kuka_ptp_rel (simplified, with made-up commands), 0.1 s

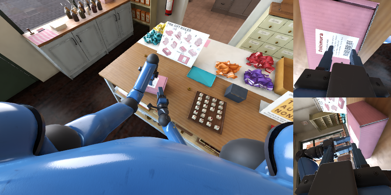R joints -34 -21 120 -61 -30 154, 488 -63 141, 99 13 -10, -11 5 -99, 50. L joints -23 38 75 0 -110 -83, 606 -1 102, 4 -1 -100, -96 27 -4, 47. Torso joints 598. Base. Camera 97 4 745, 48 3 -88, 7 -100 0

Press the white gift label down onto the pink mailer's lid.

R: PTP_REL {A1 0.07, A2 0.12, A3 -0.15, A4 0.13, A5 0.05, A6 -0.12}
L: PTP_REL {A1 1.66, A2 -0.68, A3 2.90, A4 0.14, A5 -0.75, A6 -0.42}
